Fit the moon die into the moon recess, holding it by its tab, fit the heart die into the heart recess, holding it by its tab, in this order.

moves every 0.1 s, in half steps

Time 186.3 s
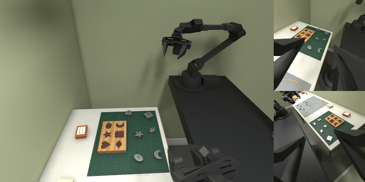C532 R543568436464549421409497541066 L531588316466533588594506534066

R499494499499500501464 L499490501501500501500
R496496487496496499500
R493504468494492494500
R485516438489488486500
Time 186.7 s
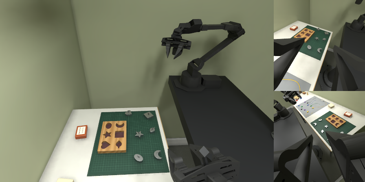C532 R543568434466549420408499538030 L531588316466533588594505534066

R478532405486486478500
R475548383484490470500
R475560372487496468500
R473568367491504469500
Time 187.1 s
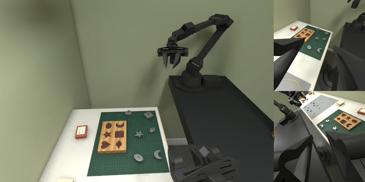C532 R540576417477547415407516533030 L531588316466533588594505534066

R473574367497510472500
R469574369501518476500
R469576372507524482500
R467578373510532487500
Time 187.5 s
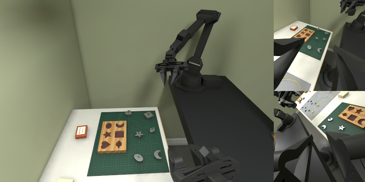C532 R535589398476552418414527543030 L531588316466533588594505534066

R467580376513538490500
R469578380517542494500
R470574387518544496500
R473568396518546498500
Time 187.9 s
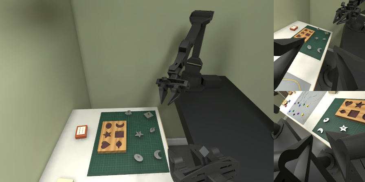C532 R530603381461561431427525563030 L531588316466533588594505534066

R476564404518546501500
R481562414518546501500
R482556421518548501500
R482550427516548501500
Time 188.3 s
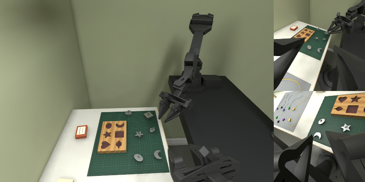C532 R527614369446567450445517582030 L531588316466533588594505534066

R484546434514550503500
R487542439513550501500
R488536444511550500500
R490534448510550498500
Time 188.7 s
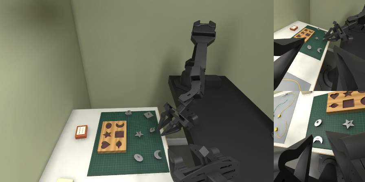C532 R525622360435571472469510595030 L531588316466533588594505534066

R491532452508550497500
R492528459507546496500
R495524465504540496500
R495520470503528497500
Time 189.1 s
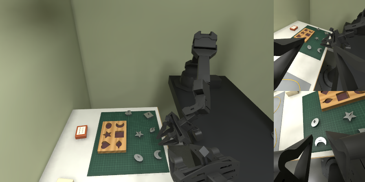C532 R523628355432573492493505600030 L531588316466533588594506534066

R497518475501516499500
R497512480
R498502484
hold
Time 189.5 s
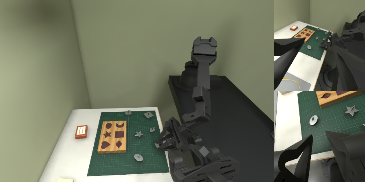C532 R523632354433574497498503600030 L531588316466533588594506534066

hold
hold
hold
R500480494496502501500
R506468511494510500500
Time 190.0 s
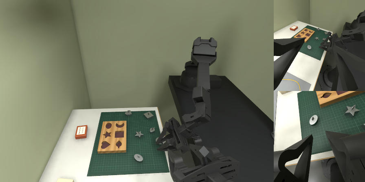C532 R523633354433574497498503600030 L531588316466533588594506534066

R513454532494520500500
R520458554496532499500
R523456562496536499500
R520462554494528500500
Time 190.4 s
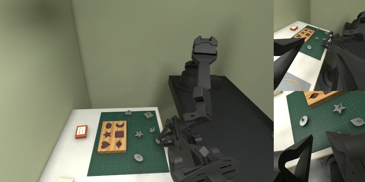C532 R525634361434575508512501599030 L531588316466533588594506534066

R515468539
R509466520
R504462504
hold
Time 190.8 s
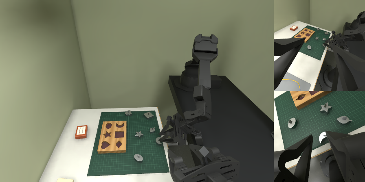C532 R528636368436575514520499598030 L531588316466533588594506534066

hold
R497480500494500503495
R497486503497502503500
R497486503
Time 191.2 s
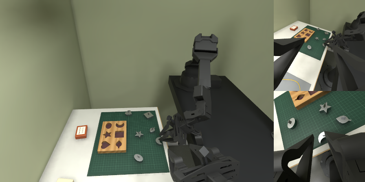C532 R528636368436575513520500598025 L531588316466533588594506534066

hold
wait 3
R494480500494500489500
R493476501491502475500
R492476503490502462500
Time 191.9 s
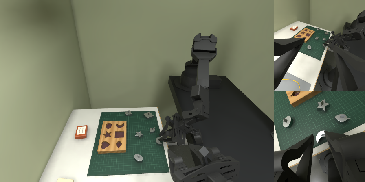C532 R528638370442580515521497598025 L531588316466533588594506534066

R490470502487504459500
R487460493483504466500
R489456489483504475500
R490454485483502486500
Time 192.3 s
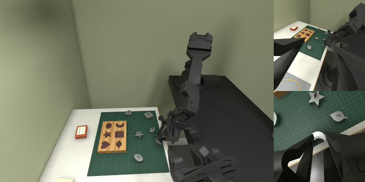C532 R528640372460590515522493597025 L531588316466533588594506534066

hold
hold
R494438477
R497430477486498503500
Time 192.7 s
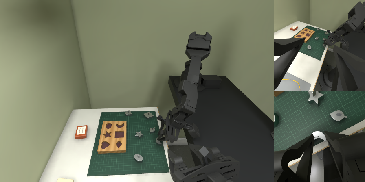C532 R528640372462592514522494597025 L531588316466533588594506534066

R503456480487498502500
R505490483489498500500
R504508487492498500500
R504514490
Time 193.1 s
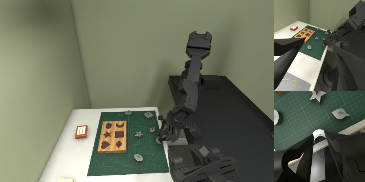C532 R528640371463592510521497598025 L531588316466533588594506534066

R501512496
R503510497
hold
hold
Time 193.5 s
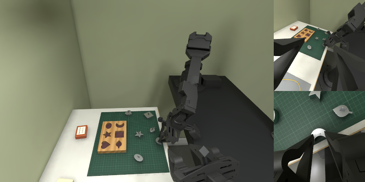C532 R529642371463592510521498598025 L531588316466533588594506534066

hold
R500496497499500501475
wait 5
R499474493494498503500 L499490501503500503500
R497452489490498504500
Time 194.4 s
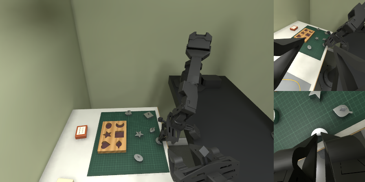C532 R529642371462592510521498598009 L531588316466533588594506534066

R491428489486490511500
R487406490480482520500 L499490501
R480394489476472527500
R476400490476464530500
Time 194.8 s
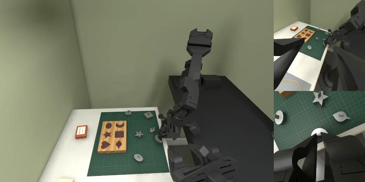C532 R527637371457590504515502599009 L531588316466533588594506534066

R472412495478460531500
R469420498481456531500
R466424500481454531500
R460426503482454530500
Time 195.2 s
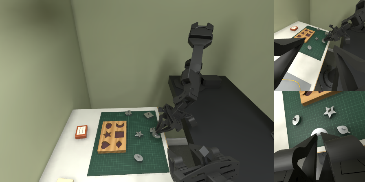C532 R524630372445583487491509599009 L531588316466533588594506534066

R458428506481454529500
R453430508480452526500
R452432509482452524500
R449434512483450520500
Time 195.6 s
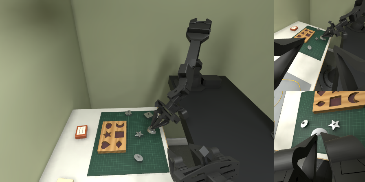C532 R517626374442575468465513593009 L531588316466533588594506534066

R448436513485450519500
R446440518487448516500
R445446522490448516500
R442452525493448513500
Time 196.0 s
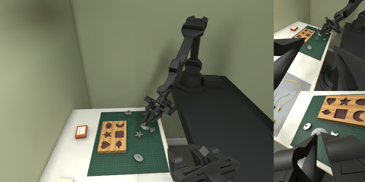C532 R510623376449570450441513579009 L531588316466533588594506534066

R442458525496448510500
R442466525500448508500
R445480525504448504500
R445494525510448504500
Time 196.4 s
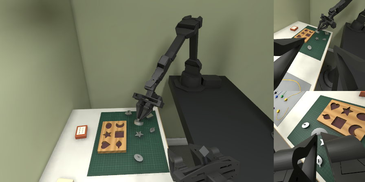C532 R503621380463569438421511560009 L531588316466533588594506534066

R447508526516450501500
R447508526518452501500
R448504525520452503500
R448500525521454504500
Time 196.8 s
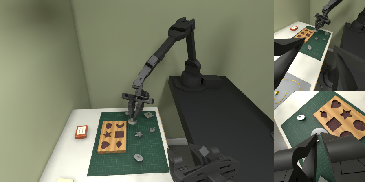C532 R496624384480575437407507537009 L531588316466533588594506534066

R451500522524454504500
R454500522525456503500
R455504520528458505500
R458506520530460504500
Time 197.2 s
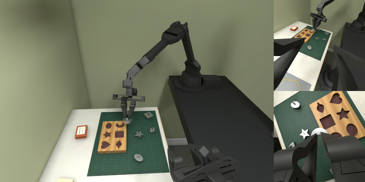C532 R490626388495583445401503514009 L531588316466533588594506534066

R461506517528466505500
R466508515524474504500
R470510510516484504500
R476512507507494501500
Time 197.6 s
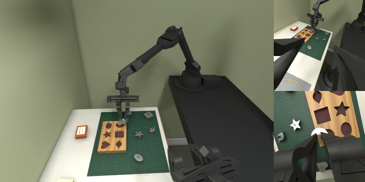C532 R486630390502590457400501498009 L531588316466533588594506534066

R480506503
hold
R489490497500500503500
hold
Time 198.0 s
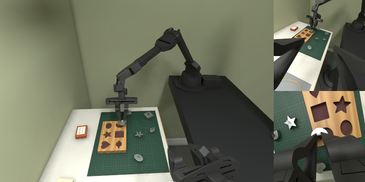C532 R485633391503591459400503497009 L531588316466533588594506534066

hold
R483484495496498504500
R477486495492496506500
R472486495489496506500
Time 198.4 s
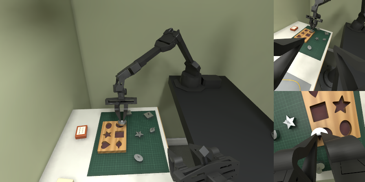C532 R484633391504591459400502496009 L531588316466533588594506534066

R472486497
R475488497
R480490495
R486488495496500504500
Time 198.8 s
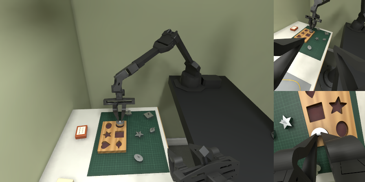C532 R481634392504590457400501495009 L531588316466533588594506534066

hold
hold
R486486497497502506500
R486490497
R486494497
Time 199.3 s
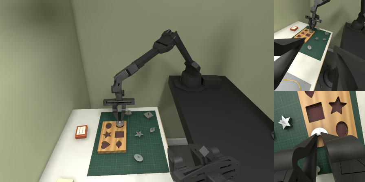C532 R481635391503590456400501495009 L531588316466533588594506534066

R489496500
R492500500499502501500
R493500499
R493502499
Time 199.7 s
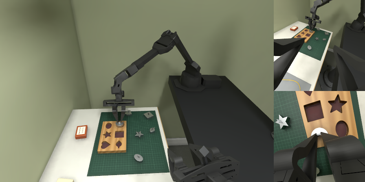C532 R481636392503590457400501495009 L531588316466533588594506534066

R491500497
hold
hold
hold
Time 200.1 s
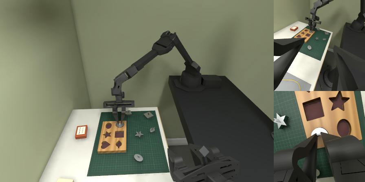C532 R481638392504590457400502496009 L531588316466533588594506534066

R490486496499500504516
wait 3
R490486496
hold
hold
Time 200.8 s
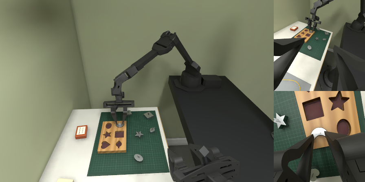C532 R481638392503590457400502495025 L531588316466533588594506534066

R487464493496500507505
R484442493492502511500
R486420495486510514500
R486398497479518516500
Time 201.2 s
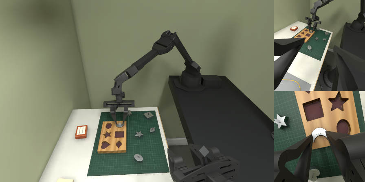C532 R481637392502590456400501497030 L531588316466533588594506534066

R487390499472530514500
R487400502469538512500
R490416504469544509500
R493426507472546509500
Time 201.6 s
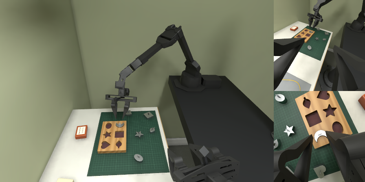C532 R481629392491583445401500516030 L531588316466533588594506534066

R494430509473546507500
R494432511473548507500
R494436511475548509500
R496438513476550507500
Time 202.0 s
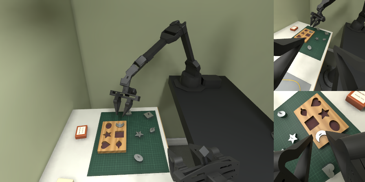C532 R481626395476577441408502540030 L531588316466533588594506534066

R499440513479550507500
R502442513479550507500
R502444513480550509500
R503448514482550507500
